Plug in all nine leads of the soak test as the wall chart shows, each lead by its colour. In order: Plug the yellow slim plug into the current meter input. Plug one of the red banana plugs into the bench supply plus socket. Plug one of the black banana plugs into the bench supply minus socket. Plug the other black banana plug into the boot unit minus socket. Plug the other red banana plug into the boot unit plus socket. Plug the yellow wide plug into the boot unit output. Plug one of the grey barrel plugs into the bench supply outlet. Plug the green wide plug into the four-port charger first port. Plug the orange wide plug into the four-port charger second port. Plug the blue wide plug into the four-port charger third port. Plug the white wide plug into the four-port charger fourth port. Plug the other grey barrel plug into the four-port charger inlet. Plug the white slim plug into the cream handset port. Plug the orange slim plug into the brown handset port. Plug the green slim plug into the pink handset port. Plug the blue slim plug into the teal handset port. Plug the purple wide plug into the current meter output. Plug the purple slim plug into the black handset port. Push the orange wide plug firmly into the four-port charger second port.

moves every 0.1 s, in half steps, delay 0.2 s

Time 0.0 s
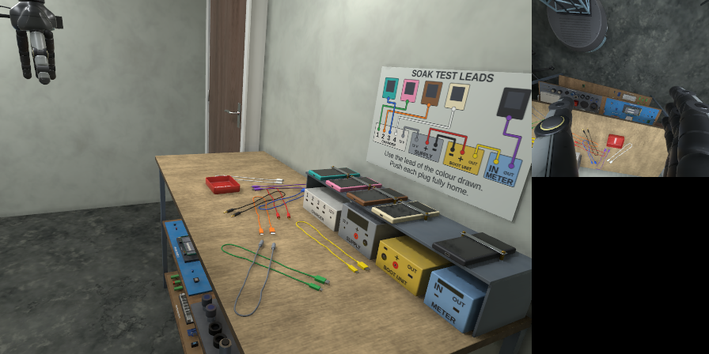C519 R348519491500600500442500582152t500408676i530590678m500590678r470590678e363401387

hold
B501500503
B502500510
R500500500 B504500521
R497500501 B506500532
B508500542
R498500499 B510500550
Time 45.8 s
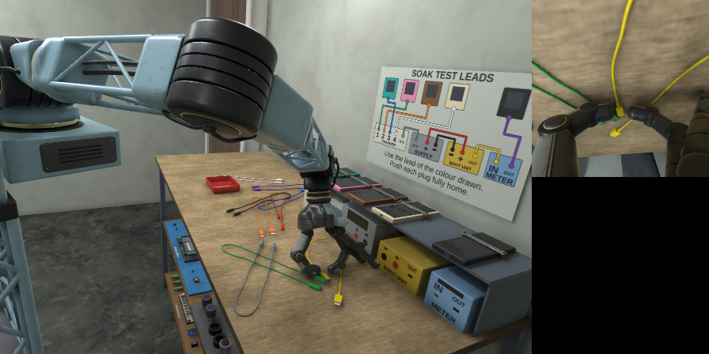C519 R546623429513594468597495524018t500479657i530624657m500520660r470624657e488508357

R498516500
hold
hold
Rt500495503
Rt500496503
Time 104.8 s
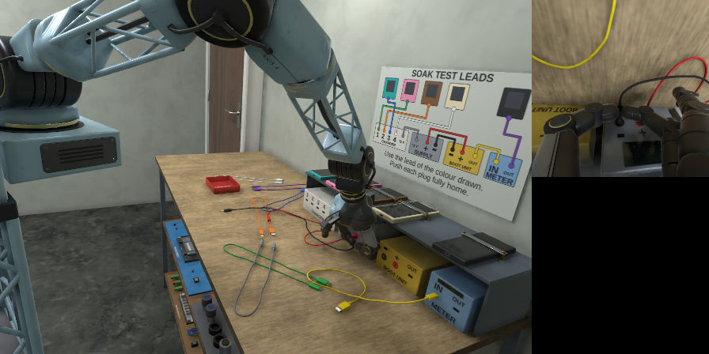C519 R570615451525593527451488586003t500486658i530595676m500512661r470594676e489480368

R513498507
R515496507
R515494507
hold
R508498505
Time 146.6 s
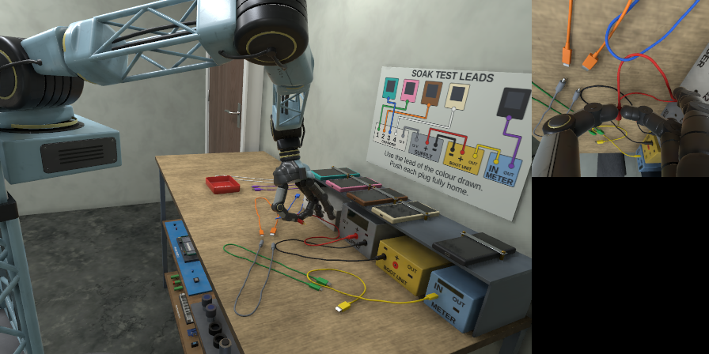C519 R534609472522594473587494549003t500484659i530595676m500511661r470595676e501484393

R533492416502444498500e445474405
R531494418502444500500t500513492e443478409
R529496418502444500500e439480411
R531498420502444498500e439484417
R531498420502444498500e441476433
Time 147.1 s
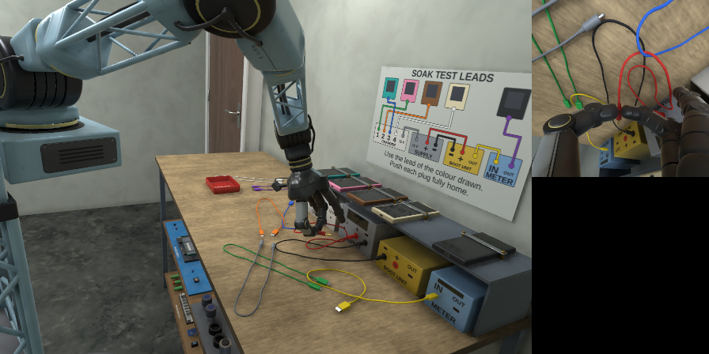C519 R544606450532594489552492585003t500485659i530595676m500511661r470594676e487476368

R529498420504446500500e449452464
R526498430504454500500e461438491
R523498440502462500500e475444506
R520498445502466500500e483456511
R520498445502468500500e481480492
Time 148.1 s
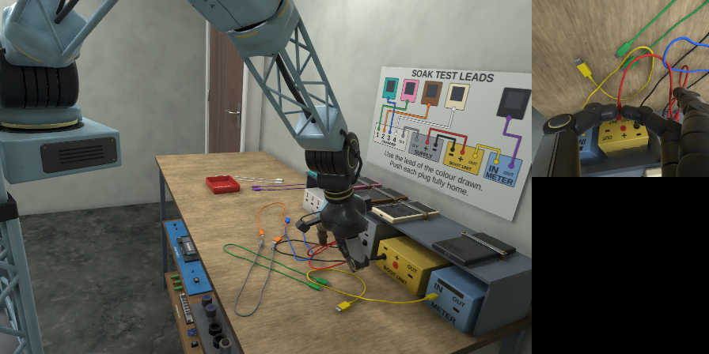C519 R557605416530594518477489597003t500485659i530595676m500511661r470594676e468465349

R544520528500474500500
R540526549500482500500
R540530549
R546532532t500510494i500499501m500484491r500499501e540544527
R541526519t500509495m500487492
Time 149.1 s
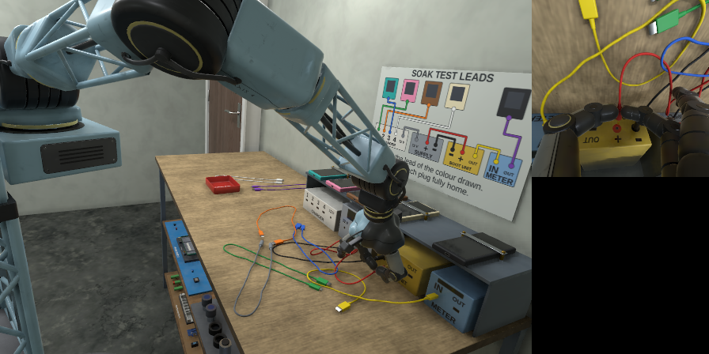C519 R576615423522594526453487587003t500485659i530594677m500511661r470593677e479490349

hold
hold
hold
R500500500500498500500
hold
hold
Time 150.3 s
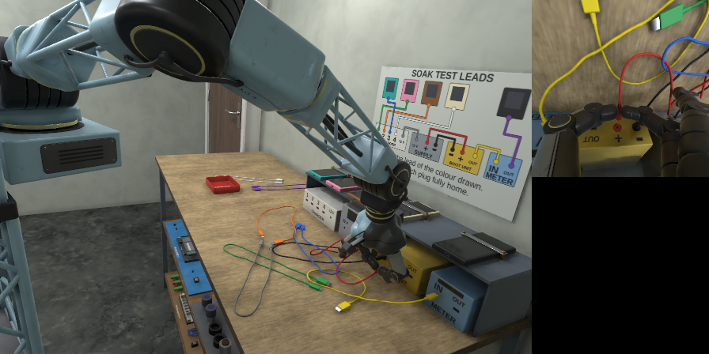C519 R577615423523594526452488587003t500485659i530595676m500511661r470594676e479491349

R511502507
R511502507
R509504507
R507504507
R508504505
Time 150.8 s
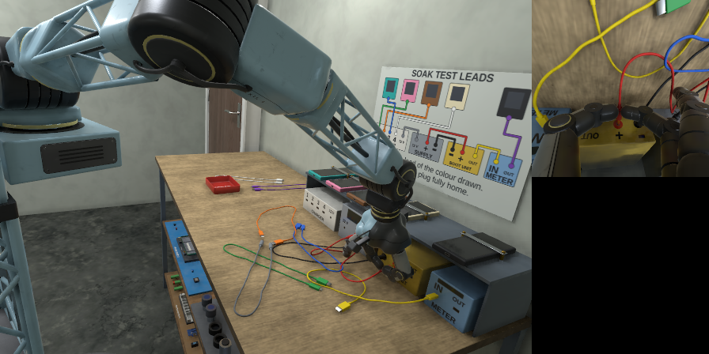C519 R581615425522594526452487587003t500485659i530595677m500511661r470594676e482493352

R508502505t500510494m500484490
R509500507t500512492i500500499m500481488
R511496507t500514491m500479486
R511494507t500515490m500477484
R511492507t500516489m500475482
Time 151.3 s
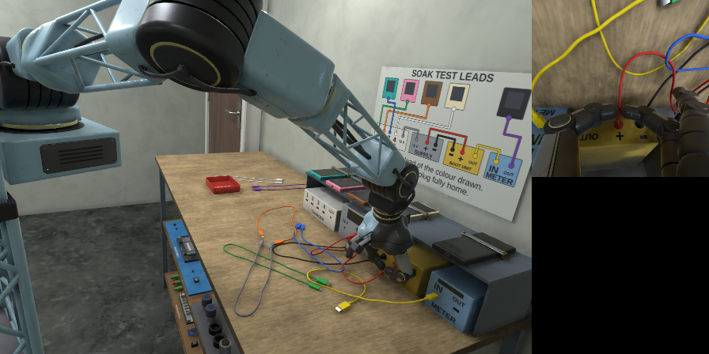C519 R582616426522594526452487587003t500485659i530595676m500511661r470594676e483494353

R513490507t500517488i500499501m500474481
hold
R507492507
hold
R505494508
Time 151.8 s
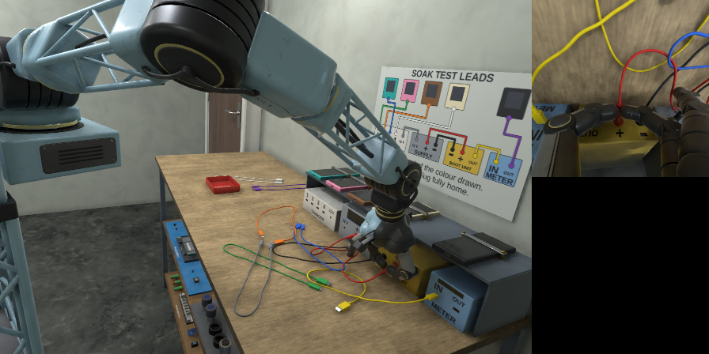C519 R583616426522594525451488586002t500485659i530595676m500511661r470594676e483494354

R505494510
hold
hold
R504492504495502508500e507500511
R502490500493502515500
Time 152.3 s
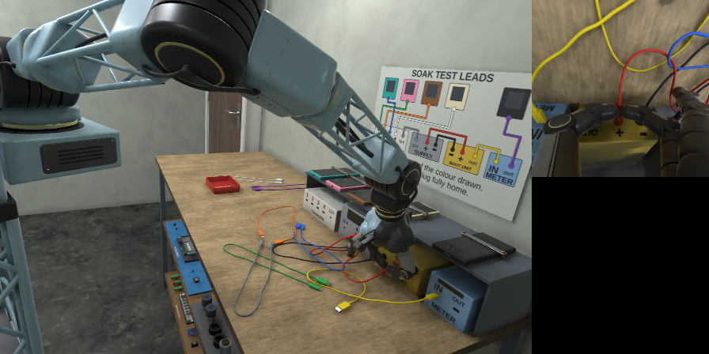C519 R583615426522594525451488586002t500485659i530594677m500510661r470594676e483493354

R504488500493502515500
R504488502495502510500
R506490504
R509494507
R511494507
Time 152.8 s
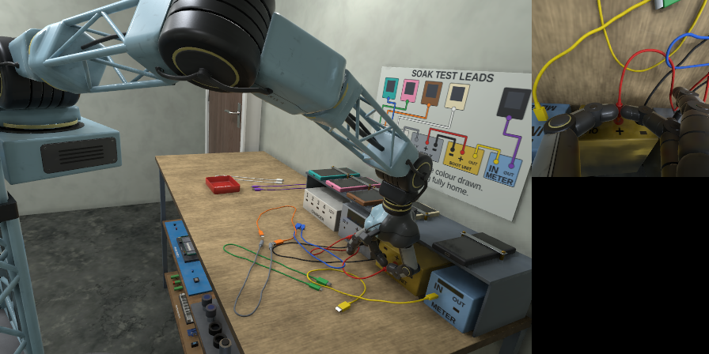C519 R583614426512597520452488587002t500485659i530594677m500510661r470594676e487494358

R511494507
R511494507
hold
hold
R508496505t500516489i500503498m500476483r500502500
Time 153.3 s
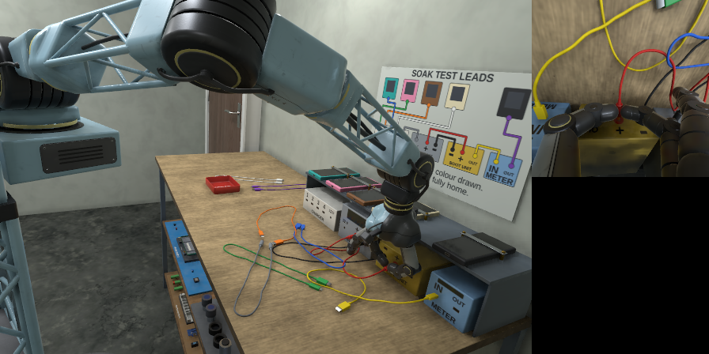C519 R583614426512597520451488586002t500485659i530594677m500510661r470595676e487494359

R506496502t500508494i500515492m500488491r500512495
R502498500t500499498i500522487m500501497r500523486
R498500498t500496499i500525483m500507499r500525483
R490502497504502496500i500515489m500507500r500520485
R482506495509498493500i500509493m500506501
R482512495513498489500m500502501
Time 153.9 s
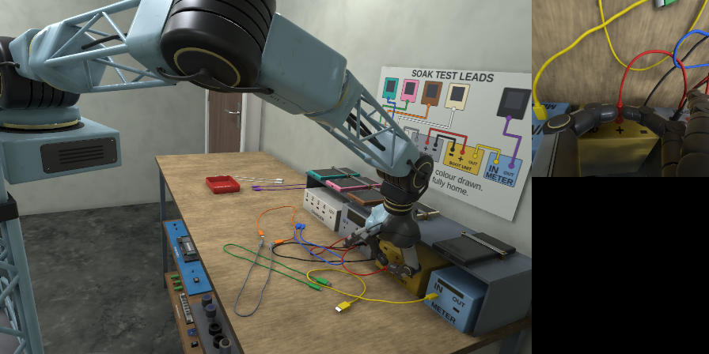C519 R583614426513597520451488587005t500484658i530616664m500512659r470614665e487494358

R490516499511498489500r500501499
R496512500506498495500
Rm500499500
R498500500
hold
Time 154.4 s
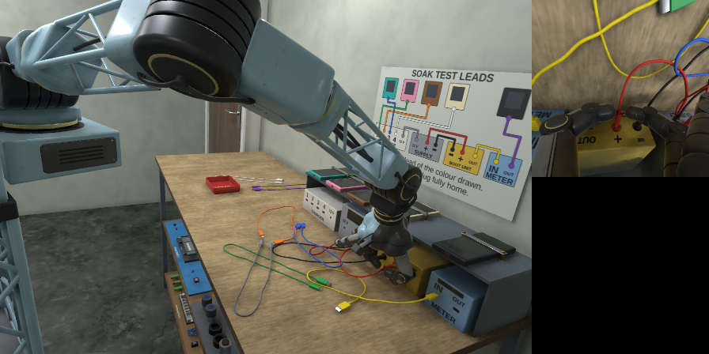C519 R580617426519594528449485585013t500481658i530625657m500518661r470625657e482497351

hold
Rm500500499
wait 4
Rt500504500m500497501
R498502500t500505500m500496501
Rm500495500
Rt500504500m500494500
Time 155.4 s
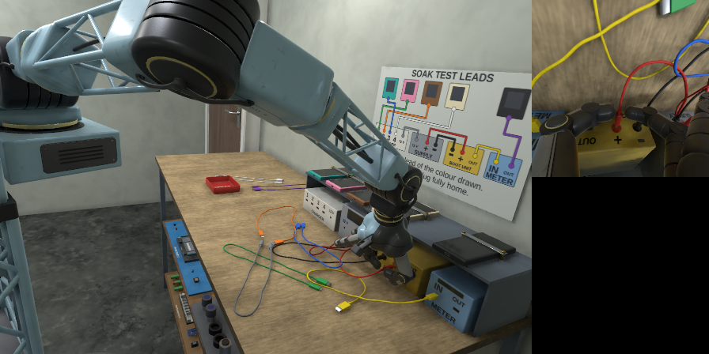C519 R580617426519594528449485585012t500481658i530625657m500516660r470625657e482497351

R500500502t500504500m500494500
Rt500501499m500497499r500500501
R502498502500500502500t500504497i500498502m500493495r500496504
R504496502498500504500t500507496i500494505m500489493r500493506
R506496504t500508496i500491508m500487493r500491508
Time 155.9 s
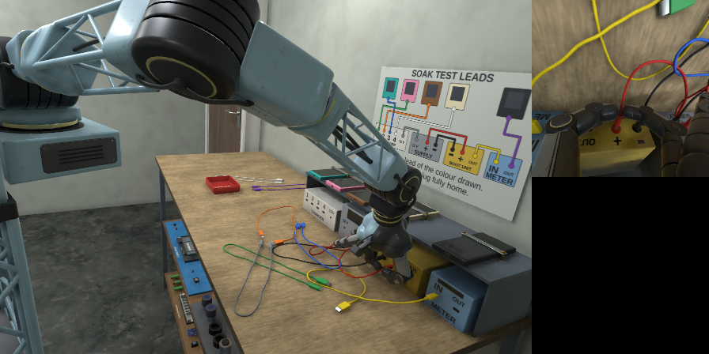C519 R580617426519594528449485585003t500486659i530625657m500512662r470625656e482497351

R507498507i500492506r500491507
R509498507t500507496i500492506r500493505
R509500507i500492506r500494504e504512502
R509500507i500492505r500494504
R511500509i500493505r500494504
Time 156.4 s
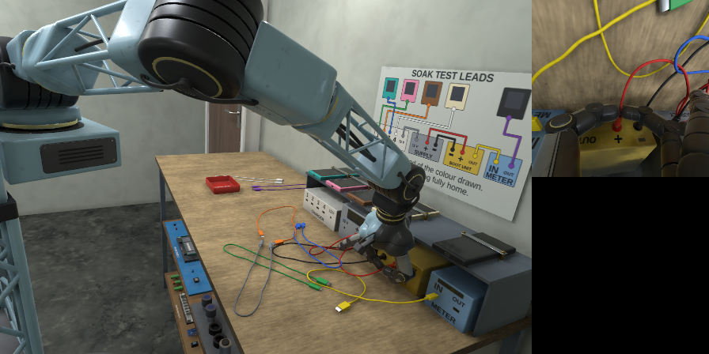C519 R581617426517595527450485585001t500487658i530613666m500510660r470612668e483497352

R513498509
R515500511i500496502r500496502
R515500511i500501499
R513500511i500502499r500497501
Ri500498501r500495502
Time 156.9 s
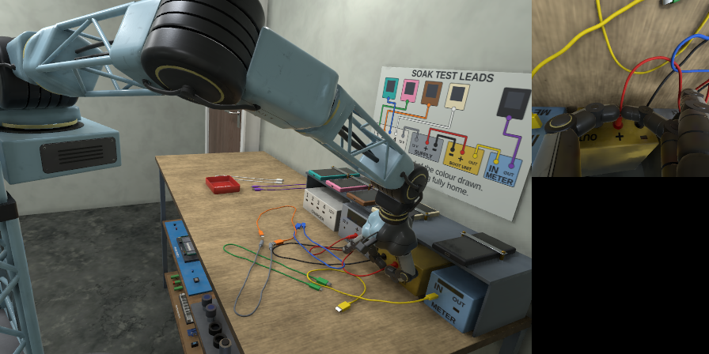C519 R583617427517595527450485585000t500487657i530605672m500511660r470605672e484498353

Ri500497502r500495503
R511500509i500499501r500494503
Ri500499500
Ri500501499r500496502
Ri500501499r500495502
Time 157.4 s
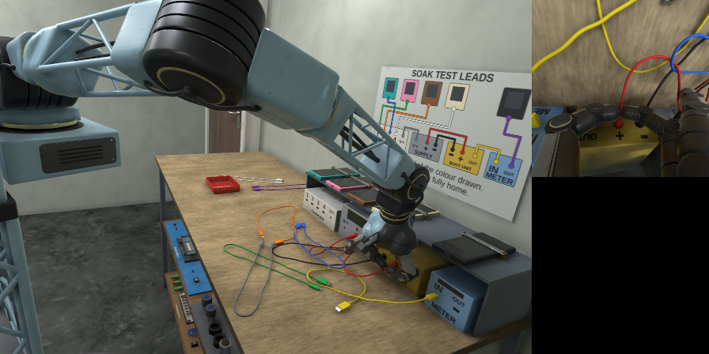C519 R583617427517595528450484585001t500487657i530605672m500511660r470601674e484499353

R513500509i500497501
R515498507
Ri500495502r500494503
Ri500495502
Ri500494502
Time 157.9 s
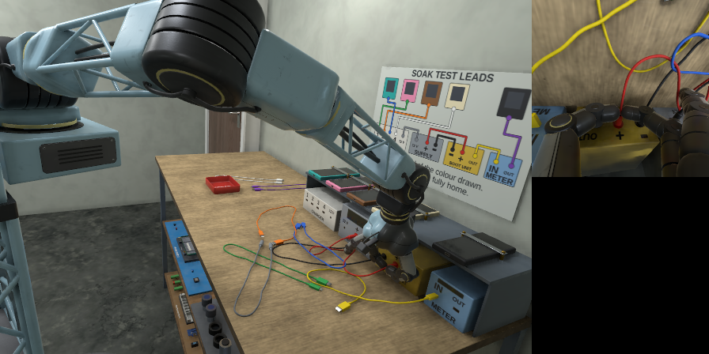C519 R583617427517594528450484585001t500487657i530602673m500511660r470600674e484499353

hold
hold
hold
R511498507t500506497r500499500
R508498505t500501499i500509496m500494496r500506497
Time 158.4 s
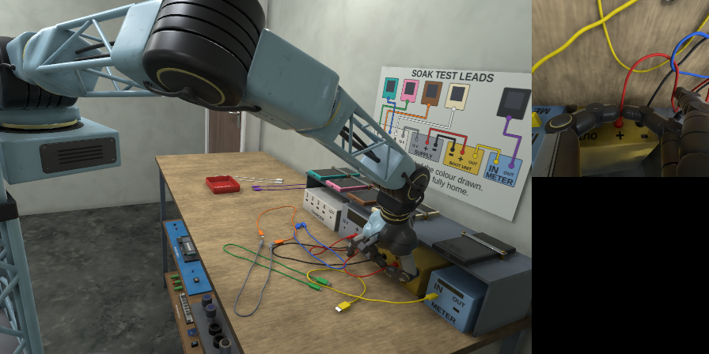C519 R583617427517595528449484585001t500487657i530595676m500511660r470596676e484499353

R506498502t500494501i500522488m500504499r500518489
R502498502t500489501i500521487m500510500r500520489
Rt500489501i500516489m500511500r500522485
R496496500i500512491r500514490
R488482495t500497500m500503500
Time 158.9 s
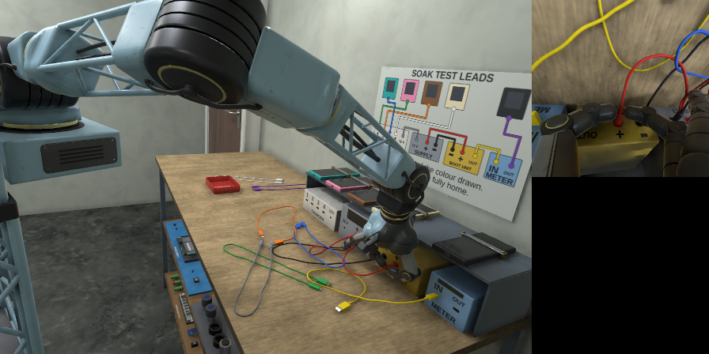C519 R583616427517595528449485585014t500480658i530615664m500517660r470614665e484498353

R475468486
R450464474e461460463
R425468464e446456449
R411476457e436454445
R407484456e436456449
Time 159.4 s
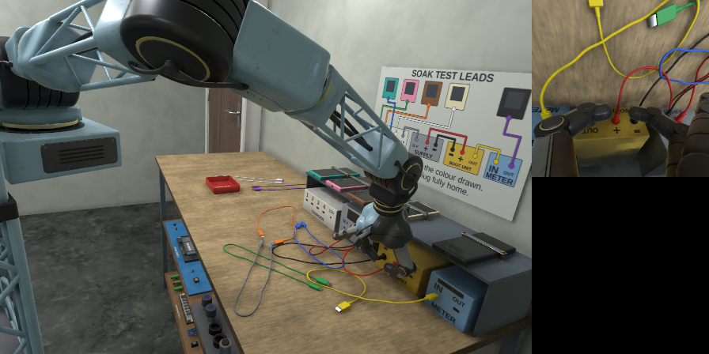C519 R576611423518595527449485585024t500475658i530625657m500523660r470624658e480492349

R413490459e439462455
R427492464500504502500e449466466
R454496476500514502500e469466485
R479498488500526500500
R491500493500538500500
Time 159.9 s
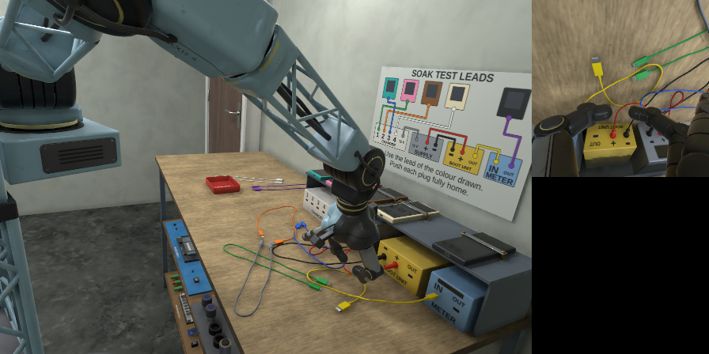C519 R554607412519595526453485587024t500475658i530625657m500523660r470623658e462478337

R489500493500546500500
R491496493498546500500e514430551
R492498495498544500500
R492500495498544500500e524430574
R495498494498544498500e529426589
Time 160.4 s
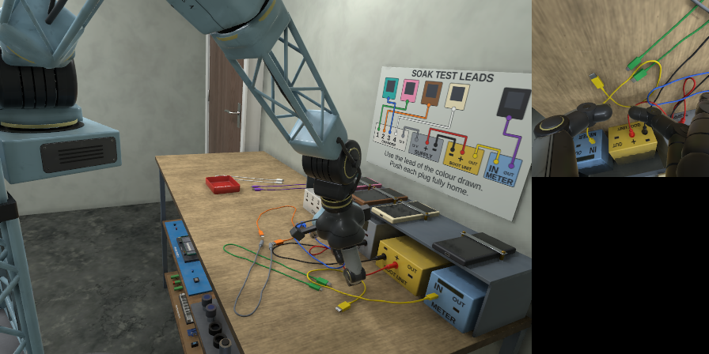C519 R552607410528595517490486598024t500475658i530625657m500523660r470623658e465462348

R494496498498542500500e527438584
R494496496498542500500
R495500494498546500500e516478545
R496500494498550500500
R496498494496554500500e514500521
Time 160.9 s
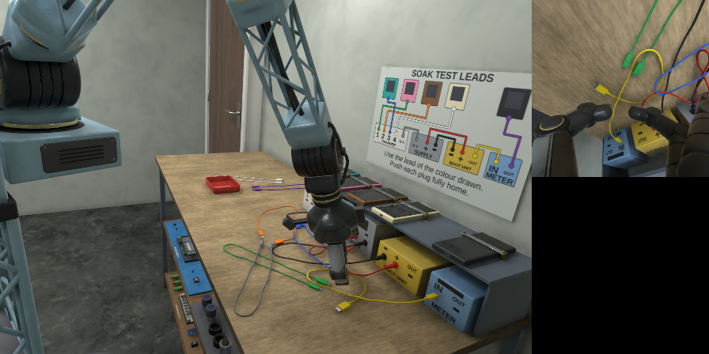C519 R551607408533594505524487596024t500475658i530625657m500523660r470623658e470449364

R497498492496556500500
R499500492496558500500
R503500492498558502500
R504500494498558502500e524510526
R505500492496560502500
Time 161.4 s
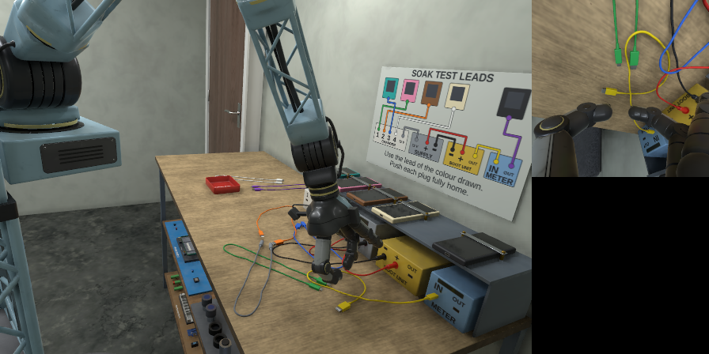C519 R550606406530594485572488569024t500475658i530625657m500523660r470623658e475449372

R504502494496560502500e526516526
R506502496498558502500
R506502496498558502500
R508502495498558502500e524522522
R508504499498558502500e525528516
